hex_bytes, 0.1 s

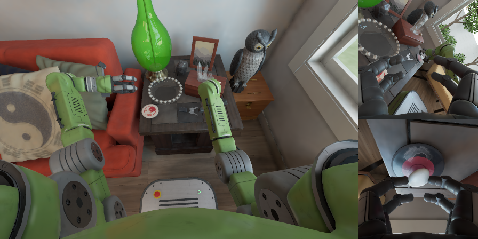R 233 666 416, 42 90 6, -15 1 99, 32, tips 18 -24 130, 18 24 131, -18 18 128, -18 -17 128. L -194 455 441, 89 34 30, 45 -75 -48, 54, tips 18 35 135, 18 -35 135, -18 -35 135, -18 35 135. Camera 1205, 0 86 51, 100 0 0

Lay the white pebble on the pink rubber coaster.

8107F482A800800800DDF80080080080080080080080080080080080080080080080080080092C800800800800800800800800800800800800
